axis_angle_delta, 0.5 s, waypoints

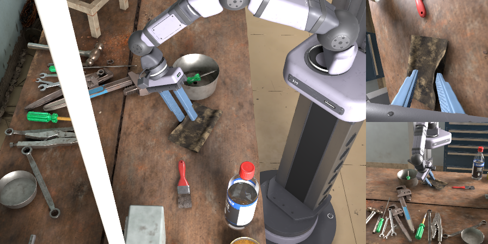R 376 -241 36, -16 52 -84, 28 -79 -54, 41. Camera 997 410 1104, -43 -46 -77, -73 68 0

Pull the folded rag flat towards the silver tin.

position: 0.0 0.0 2.0; rotation: -0.95 -0.30 0.00 21.2; gripper: 7.6
